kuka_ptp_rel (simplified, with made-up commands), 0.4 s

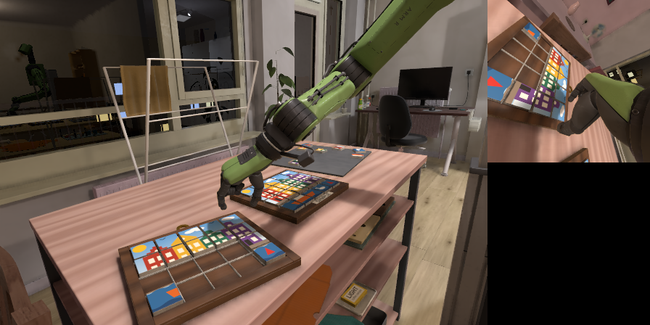R joints -14 44 94 -64 48, 372 -522 72, -18 -30 -94, 80 -60 4, 34, tips 15 13 125, 15 81 126, 6 44 74, -10 40 66. Torso joints 893. Base. Camera 789 -144 335, -73 -62 -29, -64 77 -5

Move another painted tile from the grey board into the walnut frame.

PTP_REL {A1 3.20, A2 -0.32, A3 -2.30, A4 -12.51, A5 7.63}
GRIP(34.9)
